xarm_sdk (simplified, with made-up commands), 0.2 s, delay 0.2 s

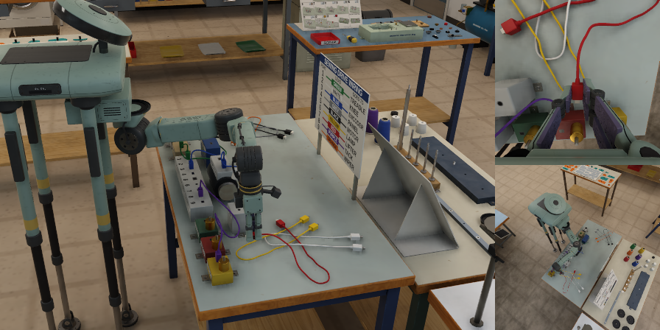R 568 -495 83, 6 0 -100, 1 -100 0, 18. Base. Camera 329 -1831 1060, 14 86 -49, 99 -16 1
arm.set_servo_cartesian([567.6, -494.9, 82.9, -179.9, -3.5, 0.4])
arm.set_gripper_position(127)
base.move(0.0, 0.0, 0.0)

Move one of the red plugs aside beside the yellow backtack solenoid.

arm.set_servo_cartesian([564.1, -527.1, 76.5, -180.1, -3.5, 17.8])
arm.set_gripper_position(60)
base.move(-0.1, -0.2, 0.0)
